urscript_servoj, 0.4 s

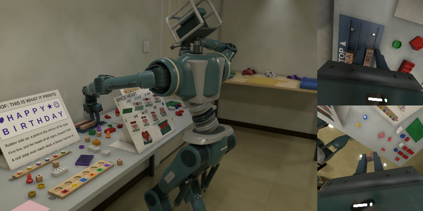R joints 128 71 -99 120 -65 106 -8, 338 -300 344, 1 1 -100, 87 -49 0, 19. L joints 78 26 -98 49 -77 64 -56, 615 202 32, 7 -25 -97, -97 -26 0, 31. Torso joints 370. Base. Camera -873 1230 633, 66 -70 -27, -73 -69 2
servoj([2.2390, 1.2351, -1.7311, 2.0967, -1.1351, 1.8509, -0.1440]) # right
rq_move(211) # right
servoj([1.3571, 0.4587, -1.7053, 0.8544, -1.3448, 1.1174, -0.9801]) # left
rq_move(183) # left
set_torso([0.370])
set_base([0.000, 0.000, 0.0000])

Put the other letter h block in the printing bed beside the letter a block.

servoj([2.2395, 1.2353, -1.7308, 2.0975, -1.1346, 1.8512, -0.1433]) # right
rq_move(232) # right
servoj([1.4104, 0.5059, -1.7043, 0.9416, -1.3512, 1.1499, -0.9144]) # left
rq_move(176) # left
